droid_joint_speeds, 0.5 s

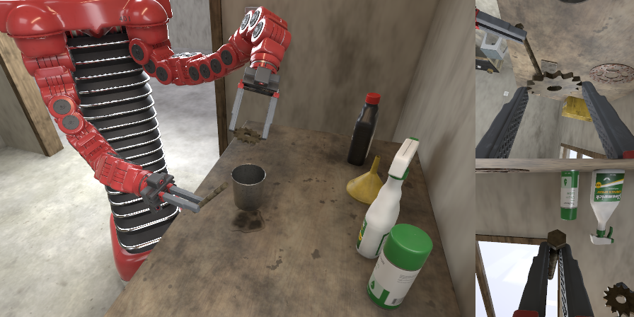R joints 0 12 -12 19 33 -12 -43, 797 111 1006, 82 58 3, -58 81 10, 11. L joints 36 33 -6 8 47 -35 -24, 775 254 1153, 52 -51 -68, 50 83 -25, 63. Torso joints 605. Camera 1273 3 1462, -75 33 -57, 42 91 -2

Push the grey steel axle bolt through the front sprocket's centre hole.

[0.21, -0.02, -0.02, -0.10, 1.54, -0.10, -1.64, 1.00, -0.03, 0.03, 0.02, 0.00, 0.32, -0.03, -0.10, 0.33, 0.000]
